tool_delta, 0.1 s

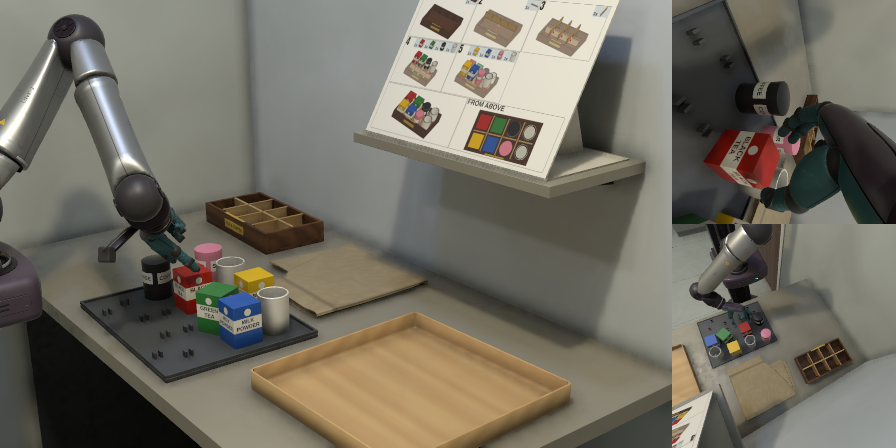R -291 611 1645, 53 77 36, -57 0 82, 63, tips 14 8 125, 24 85 125, 6 86 126, -10 40 66, -21 39 59. Base. Camera 717, -1 32 95, 100 2 0

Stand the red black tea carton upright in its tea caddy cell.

R506500525500500500500t500500500i500500500m500500500r500500500l500501499 B500500500
